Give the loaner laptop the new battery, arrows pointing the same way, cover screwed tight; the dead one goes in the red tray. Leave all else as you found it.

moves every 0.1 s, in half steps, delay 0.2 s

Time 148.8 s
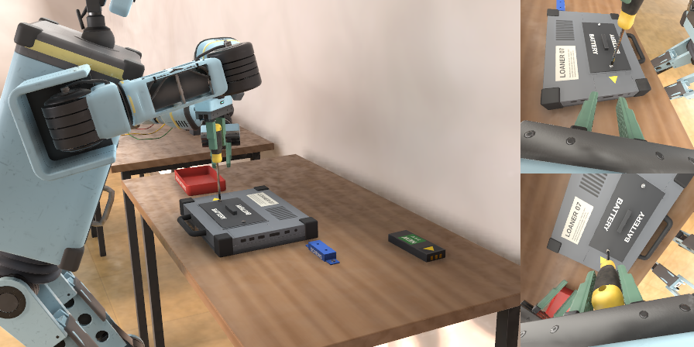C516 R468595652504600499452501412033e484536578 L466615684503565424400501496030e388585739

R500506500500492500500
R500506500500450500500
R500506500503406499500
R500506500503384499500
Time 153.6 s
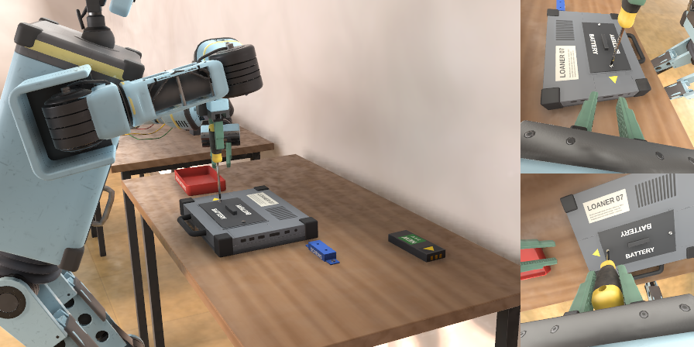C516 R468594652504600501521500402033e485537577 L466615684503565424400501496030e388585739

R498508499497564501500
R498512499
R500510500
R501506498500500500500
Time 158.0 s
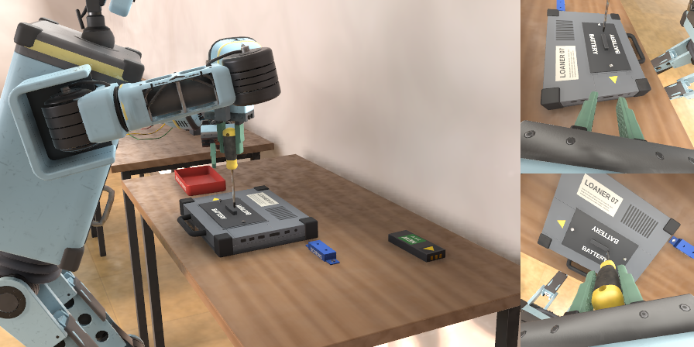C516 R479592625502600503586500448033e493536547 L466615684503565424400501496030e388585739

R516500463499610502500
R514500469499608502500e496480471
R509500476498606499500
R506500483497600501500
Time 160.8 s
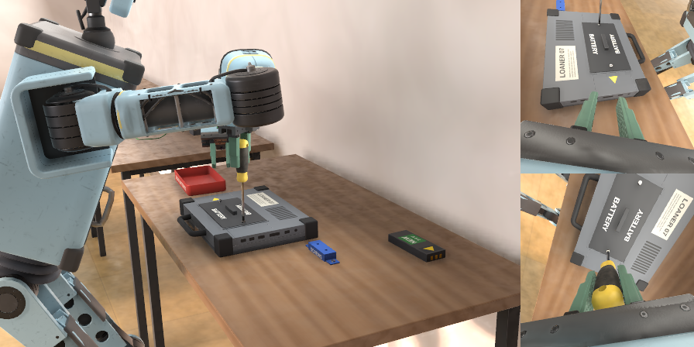C516 R484596612497600500531501595033e495544536 L466615684503565424400501496030e388585739

R503504499503382499500
R503504499503382499500e500504504
R503504499503380497500
R503500499501408498500
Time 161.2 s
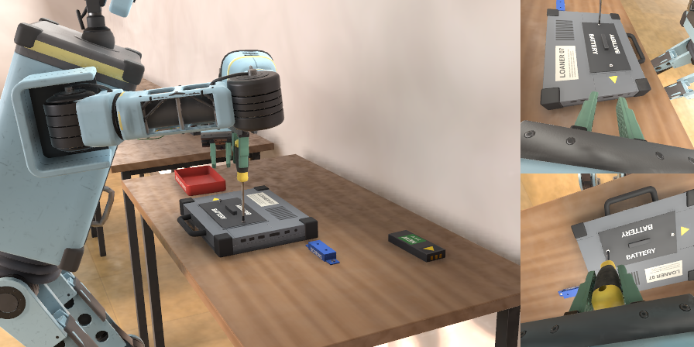C516 R484596611497600497446501584033e495546537 L466615684503565424400501496030e388585739

R502492501501456498500
R502488501501514498500
R500492500500572500500
R497498501499606502500
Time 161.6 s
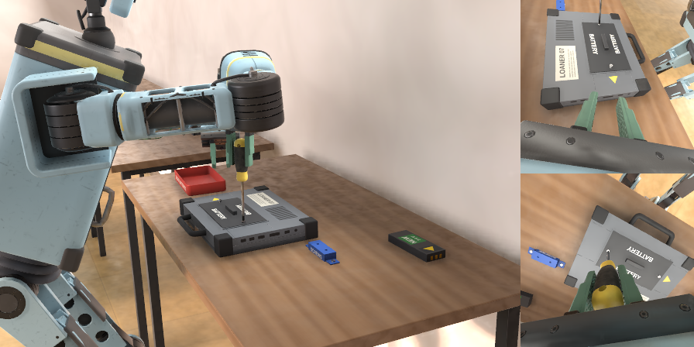C516 R484595611499600496412501547033e495546537 L466615684503565424400501496030e388585739

R497500501497616501500e499486497
R499498502498618499500
R499498502500618500500
R499500502500618500500
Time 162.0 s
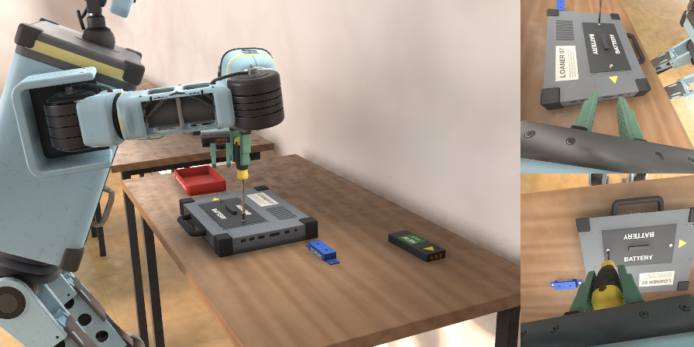C516 R484595612498600497470502595033e495543536 L466615684503565424400501496030e388585739

R502500501499618502500
R501500503499618502500e498484495
R499500502498616499500
R500500500498616499500
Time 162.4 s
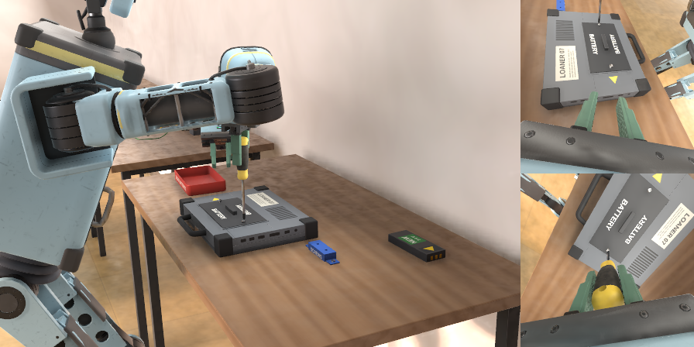C516 R484595612497600501546501589033e495543535 L466615684503565424400501496030e388585739

R502500501500614500500
R502500501500612500500
R502500501499612502500e496478499
R500500500499612502500
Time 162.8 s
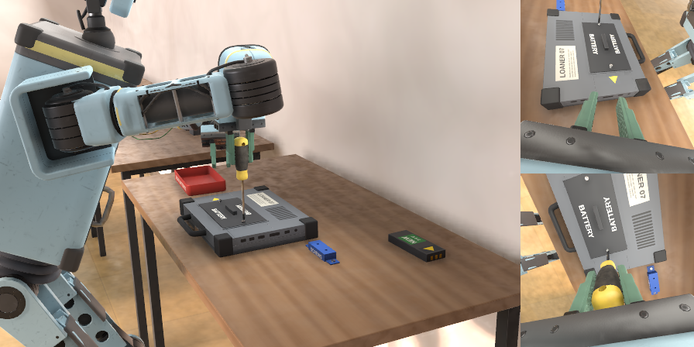C516 R484595612500600503599500513033e494539534 L466615684503565424400501496030e388585739

R502498501498614499500
R501500498498614499500
R503500499500614500500
R501500498499616502500
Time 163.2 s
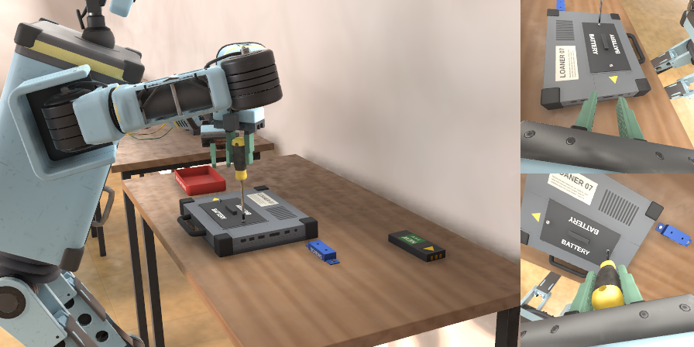C516 R485595612502600502582500442033e494536535 L466615684503565424400501496030e388585739

R501500498499618502500e495476509
R501500498498618499500
R499498497498618499500
R498500499499604502500
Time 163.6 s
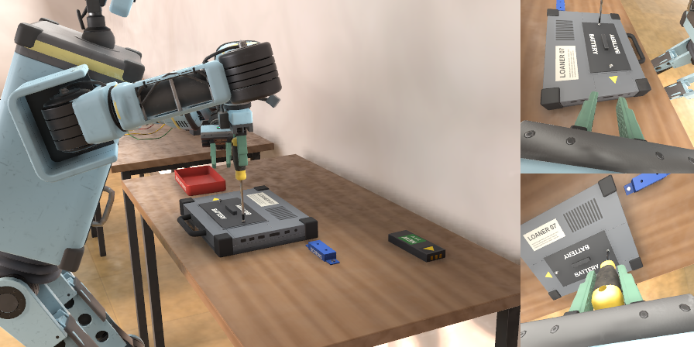C516 R485595612504600500498500400033e493531536 L466616684503565424400501496030e388585739

R500508500499558502500
R500514500500518500500
hold
hold
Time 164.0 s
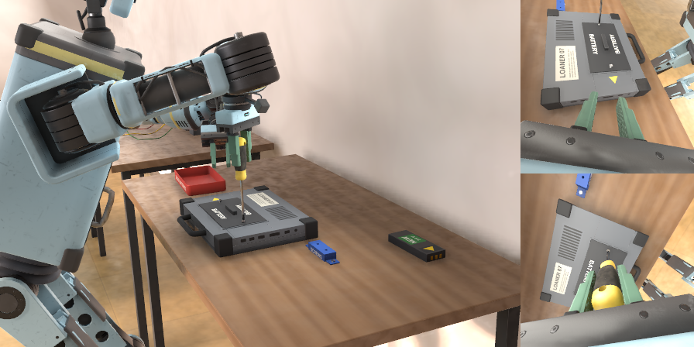C516 R485595612503600498443500418033e492529537 L466615684503565424400501496030e388585739

R502506501500450500500
R502506501500402500500
R502506501502384501500e504516489
R500506500503380499500
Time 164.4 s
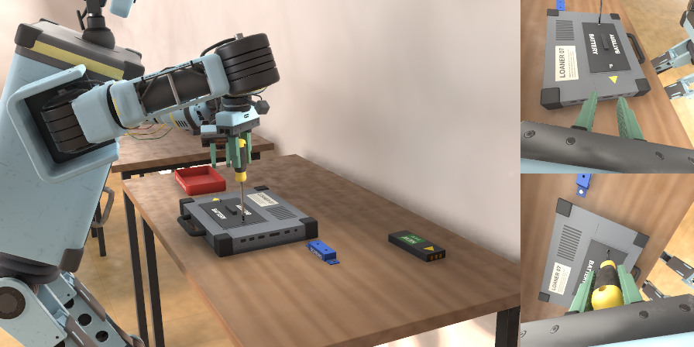C516 R485596612504600498454500411033e493530537 L466615684503565424400501496030e388585739

R499504502503378499500
R499504502501380498500
R500504500501384498500
R500504500502384501500e503516493
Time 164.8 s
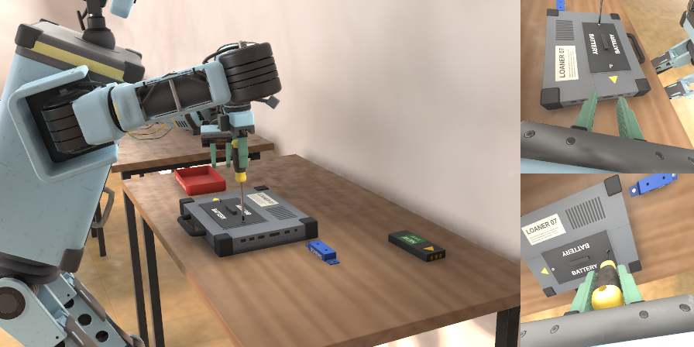C516 R485596612503600501538500408033e493534536 L466615684503565424400501496030e388585739

R500504500502386501500
R500504500501386498500
R500504500501386498500
R501504498503386499500e501512496
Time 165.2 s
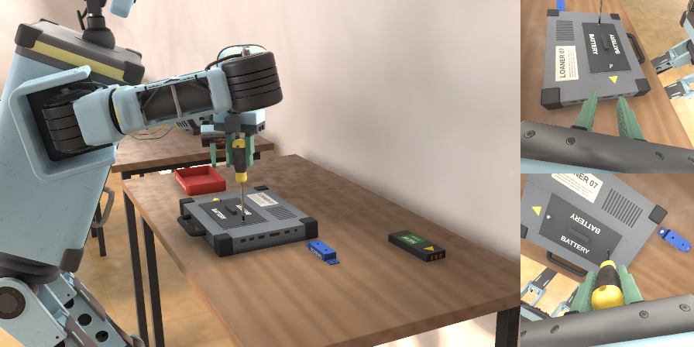C516 R484596612500600503598500478033e494538535 L466615684503565424400501496030e388585739

R501504498503382499500
R501504498501382498500
R501504498501382498500
R501504498501380498500
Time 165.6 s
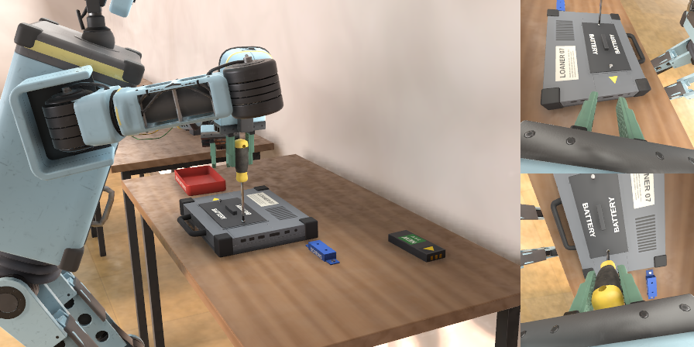C516 R484596612498600502581501559033e495541535 L466615684503565424400501496030e388585739

R501504498503378499500e501506503
R503504499503380499500
R503504499503380499500
R503504499503380499500
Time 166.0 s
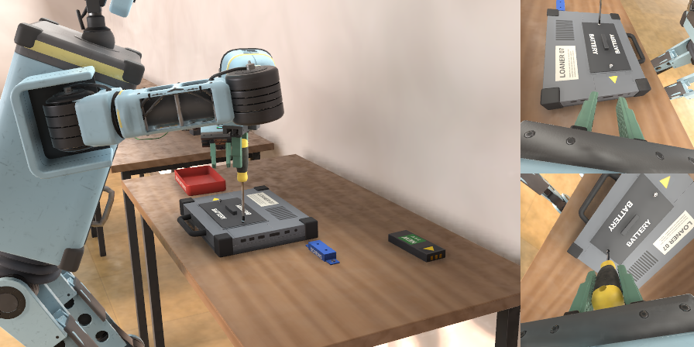C516 R484596612497600499516501599033e495543536 L466615684503565424400501496030e388585739

R503504499503380499500
R503504499503382499500e500506504
R503498499501414498500
R502492501
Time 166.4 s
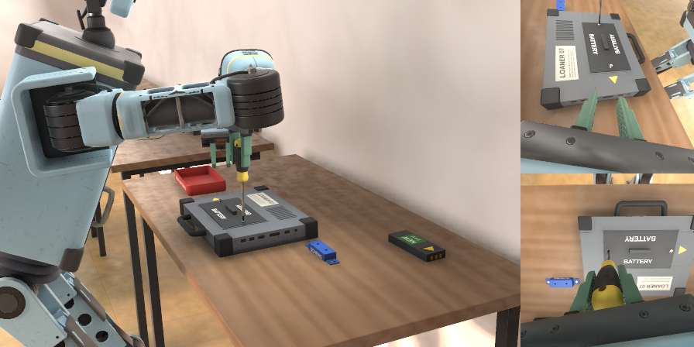C516 R484596611498600497434501575033e495545537 L466615684503565424400501496030e388585739

R500490500501526498500
R498494499500580500500
R497498501499608502500
R499500502499618502500e498486493
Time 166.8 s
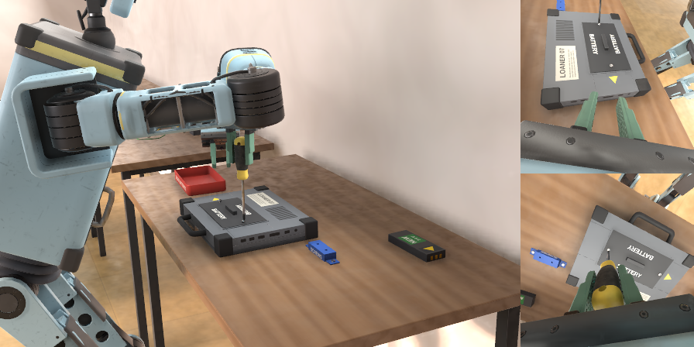C516 R484595611499600496416502555033e495545537 L466615684503565424400501496030e388585739

R499500502498618499500
R499498502498618499500
R499500502500618500500
R502500501500618500500
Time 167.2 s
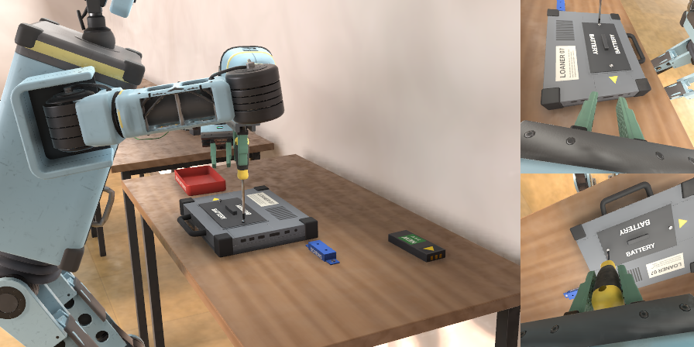C516 R484595612498600498496502600033e495542536 L466615684503565424400501496030e388585739

R502500501499618502500e498486495
R501498503499618502500
R501498503500616500500
R500500500500614500500
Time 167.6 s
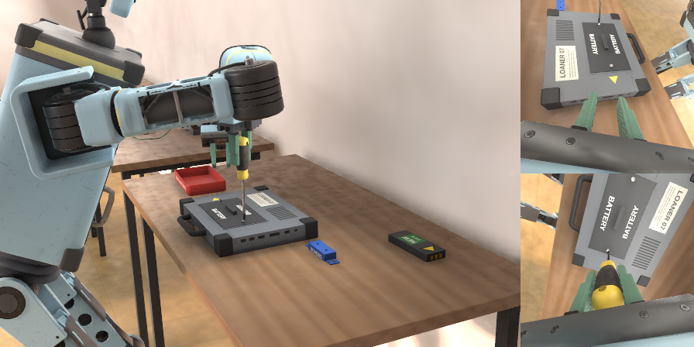C516 R484595612498600501567501574033e494540535 L466615684503565424400501496030e388585739

R503500499497612501500e496478499
R502500501497612501500
R500500500498612499500
R500500500500612500500
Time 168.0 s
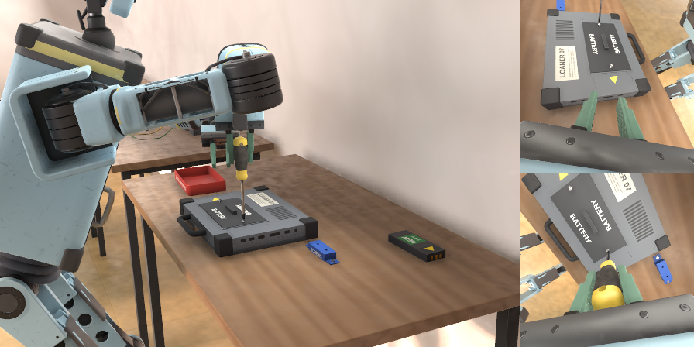C516 R485595612500600503600500497033e494537534 L466615684503565424400501496030e388585739

R500500500500612500500
R501500498497616501500e495478507
R501500498497618501500
R503498499500618500500
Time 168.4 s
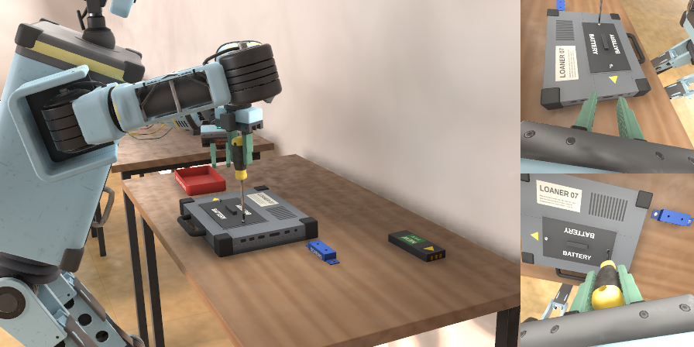C516 R485595612503600502565500424033e493533535 L466615684503565424400501496030e388585739

R501500498498618499500
R499500497497618501500e496478511
R498504499500594500500
R500510500500548500500
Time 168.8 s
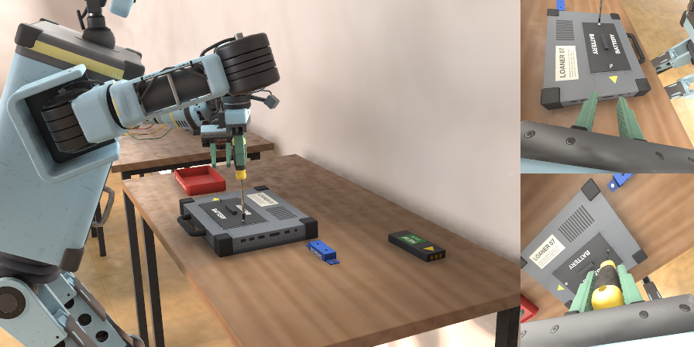C516 R485595612504600499471500404033e492528537 L466615684503565424400501496030e388585739

R501514498
R500506500500502500500
hold
hold
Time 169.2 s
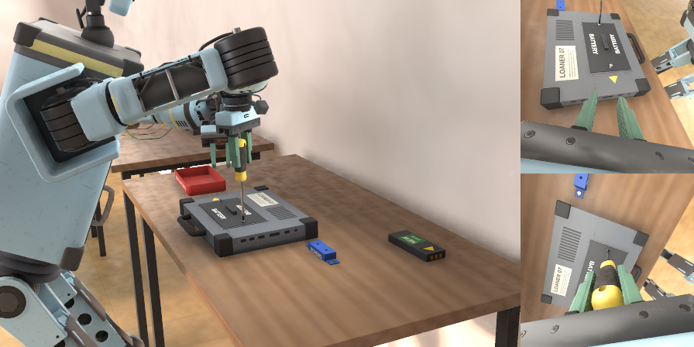C516 R485596612503600498442500418033e492527538 L466615684503565424400501496030e388585739

R502506501500450500500
R502506501502400501500
R502506501502382501500e505516487
R500506500503380499500
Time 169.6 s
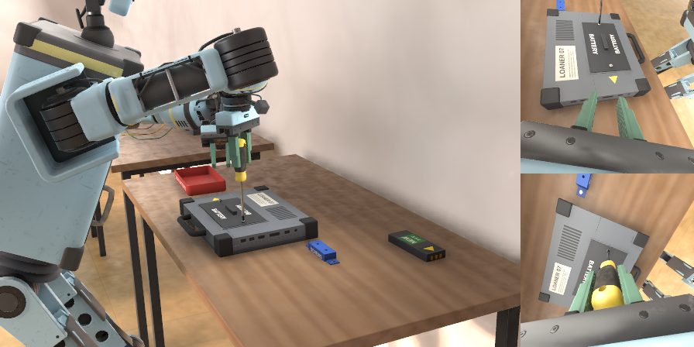C516 R485596612504600498463500407033e492529537 L466615684503565424400501496030e388585739

R499504502501380498500
R499504502501380498500
R500504500502382501500
R500504500502384501500e503516491
